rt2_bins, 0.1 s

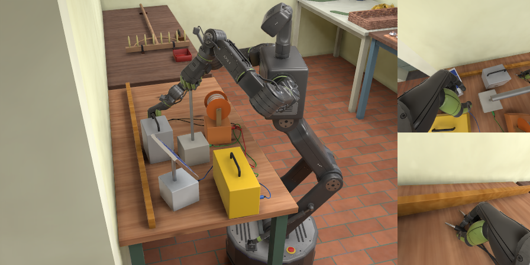R 640 -146 835, 16 34 -93, 90 -44 -1, 3, tips 15 32 125, 16 56 126, 7 44 73, -10 40 66, -22 39 59. L 401 245 1245, -5 -42 -91, -85 -45 26, 16, tips 15 -25 124, 15 -69 125, 7 -43 74, -10 -41 66, -21 -39 59. Base. Camera 331 1621 1891, 3 -85 -53, -100 -2 -3

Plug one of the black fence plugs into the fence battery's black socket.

0 128 128 128 128 128 128 255 128 131 127 129 126 127 128 128 128 128 128 128 128 128 128 128 128 128 128 128 128 211 128 128 128 128 128 128 128 128 128 128 128 128 128 128 128 128 128 128
